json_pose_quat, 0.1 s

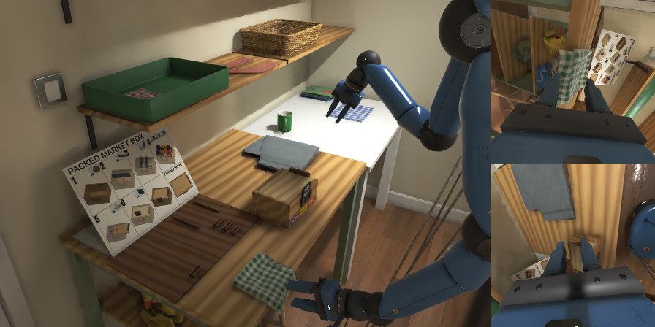R 463 -363 296, 40 0 -91, -91 0 -40, 30. L 333 215 18, 95 0 -32, 32 0 95, 47. Base. Camera 72 910 815, 45 -75 -48, -86 -51 0
{"right": {"position": [0.463, -0.363, 0.296], "rotation": [0.147, -0.694, 0.690, -0.145], "gripper": 0.030}, "left": {"position": [0.333, 0.215, 0.018], "rotation": [0.413, 0.575, 0.576, 0.410], "gripper": 0.047}, "base": [0.000, 0.000, 0.000]}

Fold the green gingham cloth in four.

{"right": {"rotation": [0.147, -0.694, 0.690, -0.144]}, "left": {"position": [0.333, 0.215, 0.029], "rotation": [0.373, 0.601, 0.601, 0.371]}}
